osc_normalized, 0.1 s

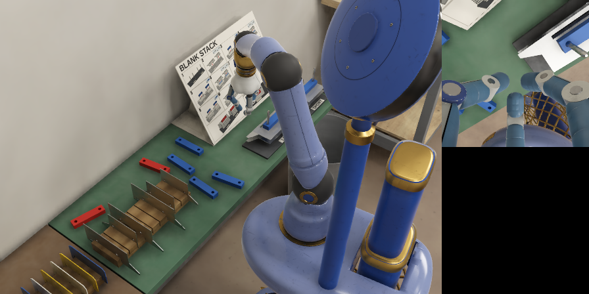R 383 -248 174, 2 -4 -100, -97 -24 -1, 14, tips 0 -16 146, 13 7 146, -12 7 146. Base. Camera -226 1026 1379, 34 -63 -70, -88 -47 -1

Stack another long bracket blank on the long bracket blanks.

[0.061, 0.140, 0.002, 0.000, 0.003, 0.103, 0.76, 0.000, 0.000, 0.000, 0.000, 0.000, 0.000, 0.000, 0.000, 0.000, 0.000, 0.000, 0.000]
